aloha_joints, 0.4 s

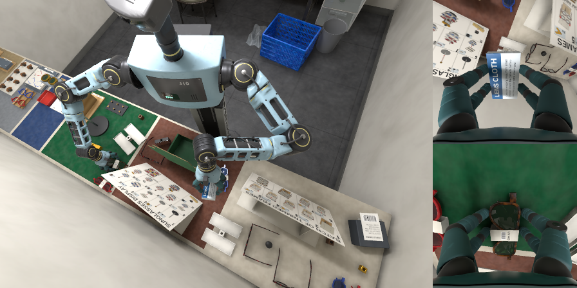R joints 26 76 -73 76 87 -42 -172, 322 -526 17, 0 0 -100, -99 15 0, 51, tips 19 -33 131, 19 34 131, -19 34 131, -19 -34 131. L joints 62 46 -57 130 61 -105 -20, 437 145 365, 37 0 -93, 0 100 0, 44, tips 19 29 131, 19 -32 131, -19 -31 131, -19 30 131. Torso joints 858. Base. Camera 531 263 1112, -33 -15 -93, -14 98 -11
[1.086, 0.805, -0.993, 2.270, 1.057, -1.830, -0.348, 0.40, 0.019, 0.029, 0.131, 0.019, -0.032, 0.131, -0.019, -0.031, 0.131, -0.019, 0.030, 0.131, 0.449, 1.324, -1.277, 1.325, 1.512, -0.728, -3.007, 0.45, 0.019, -0.033, 0.131, 0.019, 0.034, 0.131, -0.019, 0.034, 0.131, -0.019, -0.034, 0.131, 0.858, 0.000, 0.000, 0.000]

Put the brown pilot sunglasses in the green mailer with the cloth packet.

[1.086, 0.805, -0.993, 2.271, 1.057, -1.830, -0.348, 0.26, 0.019, 0.020, 0.129, 0.019, -0.019, 0.128, -0.019, -0.017, 0.128, -0.019, 0.018, 0.128, 0.449, 1.333, -1.277, 1.337, 1.512, -0.730, -3.003, 0.27, 0.019, -0.022, 0.130, 0.019, 0.019, 0.129, -0.019, 0.018, 0.129, -0.019, -0.020, 0.129, 0.858, 0.000, 0.000, 0.000]
